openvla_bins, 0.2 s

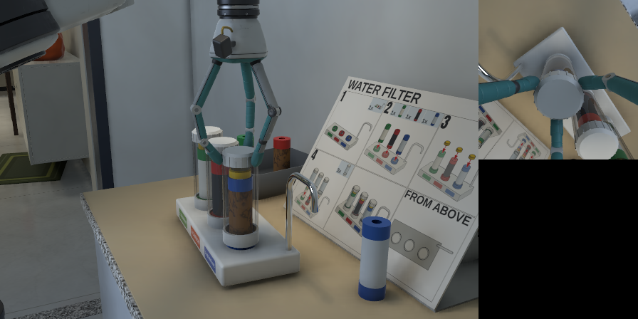R 2 -6 785, 1 96 29, -70 -20 68, 50, tips 0 -31 199, 27 17 199, -28 14 199. Base. Camera 409, -1 -96 -29

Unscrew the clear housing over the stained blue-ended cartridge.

128 128 128 128 44 103 51 128 128 128 128 128 128 128 128 128 128 128 128
